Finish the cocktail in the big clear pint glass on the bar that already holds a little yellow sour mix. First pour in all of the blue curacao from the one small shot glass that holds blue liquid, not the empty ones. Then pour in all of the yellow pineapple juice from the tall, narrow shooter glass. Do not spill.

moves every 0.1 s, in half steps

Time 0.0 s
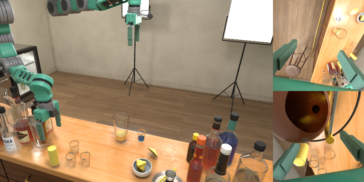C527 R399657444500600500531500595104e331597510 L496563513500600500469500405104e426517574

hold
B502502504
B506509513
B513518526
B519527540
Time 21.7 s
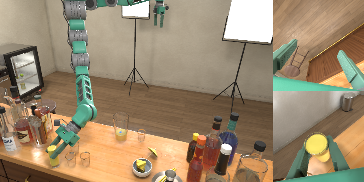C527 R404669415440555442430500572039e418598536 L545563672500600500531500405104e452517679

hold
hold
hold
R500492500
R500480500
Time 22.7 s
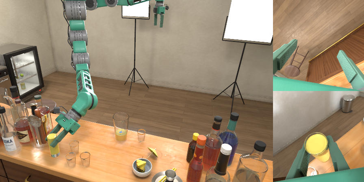C527 R406651416441555442430500571039e417598542 L545563672500600500531500405104e452517679

R541400525500496500500
R555410536500494500500
R567420542500492500500
R579436550500492500500
R586450556500490502500
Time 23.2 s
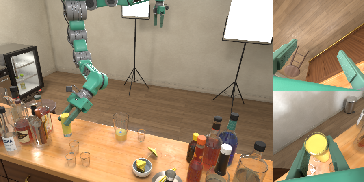C527 R422631426445556438426501567039e417599551 L545563672500600500531500405104e452517679

R590464559500490502500e507510530
R594474561500490500500
R596484561500492500500
R598490563500492500500
R598496563500492500500
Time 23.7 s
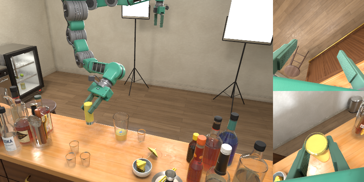C527 R445626442450555434420500561039e419600558 L545563672500600500531500405104e452516679

R596498563500492500500
R596502563500492500500
R598504563502494500500
R594504561502494500500
R590502557500496500500
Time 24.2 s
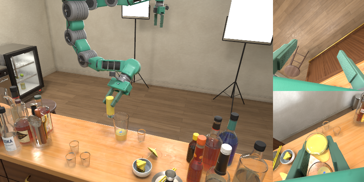C527 R468626457454556431417500556039e423599560 L545563672500600500531500405104e452516679

R576504552
R561502540
R543500527
R527500517
hold
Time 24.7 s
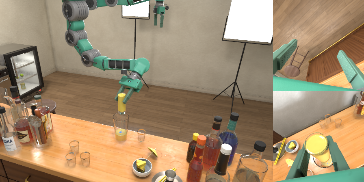C527 R479627465454556431417500556039e429598559 L545563672500600500531500405104e452516679

R504500502500498500500
hold
hold
R500498500
hold
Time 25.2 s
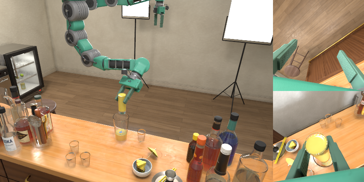C527 R480627465454556430416500555039e429598559 L545563672500600500531500405104e452516679

R500498500502500500500
R502500502508500496500
R504502506516500490500
R508508512529502479500
R510512516543502473500
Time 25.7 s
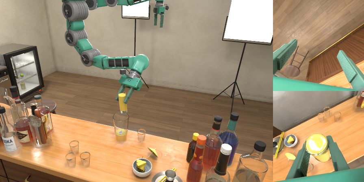C527 R481628466460569439417500555039e429597559 L545563672500600500531500405104e452516679

R513514518549500467500
R513516520553500464500
R515524524553500464500
R517526526553500466500
R521530529551500467500
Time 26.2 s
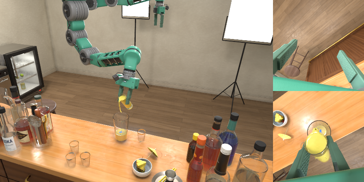C527 R484634472484596476416500555039e429593553 L545563672500600500531500405104e452516679

R521530531549500469500
R519526527543500471500
R515520524537500477500
R513518518529500481500
R510516514526500483500
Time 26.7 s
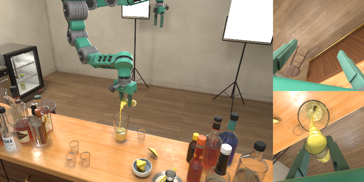C527 R488640478505600508416500555039e428590547 L545563672500600500531500405104e452516679

R508512510522502485500
R504510508520502487500
R504510506518500487500
R504510506516500488500
R504510504518500489500
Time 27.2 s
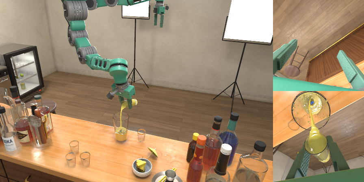C527 R489642480516596523417500555039e427589544 L545563672500600500531500405104e452516679

R502508504518500489500
R500508502518500489500
R500508502516500488500
R502510502516500488500
R502508500518500487500
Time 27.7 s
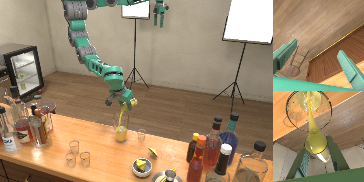C527 R490645480524590537417500555039e427588539 L545563672500600500531500405104e452516679

R502506500520500487500
R500504500522500485500
R500498500526500483500
R498494500531500479500
R500486498537500475500
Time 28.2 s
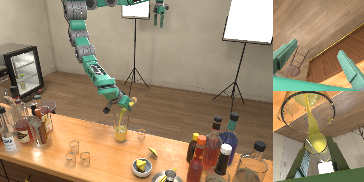C527 R490645480536575555416500555039e427584532 L545563672500600500531500405104e452516679

R498484498537500475500
R500486498533500479500
R500488498524500485500
R500494498512500492500
hold
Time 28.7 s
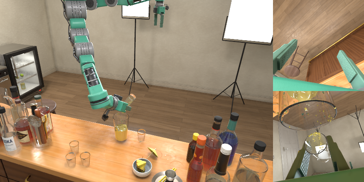C527 R490642480545557569416500555039e428578520 L545563672500600500531500405104e452516679

hold
hold
R500498500
R500498500502500500500
hold
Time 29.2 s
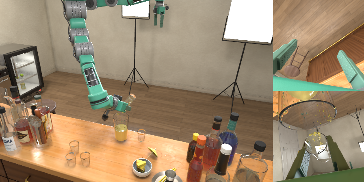C527 R490642480545556569416500555039e428578520 L545563672500600500531500405104e452516679

R498498498500500500500
R492494494496500502500
R480490487488500508500
R465484473476500517500
R449484459467500525500
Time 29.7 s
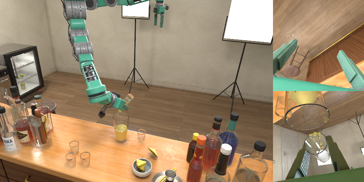C527 R485640476541567562417499555039e427578523 L545563672500600500531500405104e452516679

R428482446459498531500
R412480433453498537500e483518531
R400480423449500539500
R389484415449500543500
R383488411449502543500
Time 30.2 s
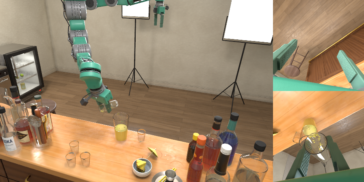C527 R461636459514595529417495556039e423582529 L545563672500600500531500405104e452516679

R381492409449502543500
R381500411449504543500
R383506411449504543500
R387510413447504542500
R390518417445504542500
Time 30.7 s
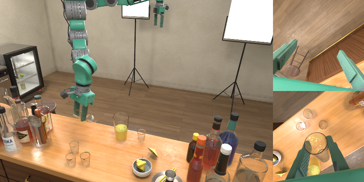C527 R433636437480597487422492562039e420591534 L545563672500600500531500405104e452516679

R398524423445506544500
R408530429445506542500
R418538434445506542500
R424548442445506540500
R434562448449506537500
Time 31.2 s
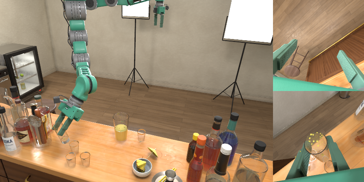C527 R414643422451574454428495569039e417599542 L545563672500600500531500405104e452516679

R443578456457504529500
R457592467473502519500
R473592481
R488580488
R496562494
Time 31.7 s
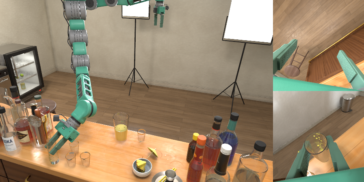C527 R404664415440555442430500572039e417601539 L545563672500600500531500405104e452516679

R500542500
R500526500500500500525
hold
R500504500
hold
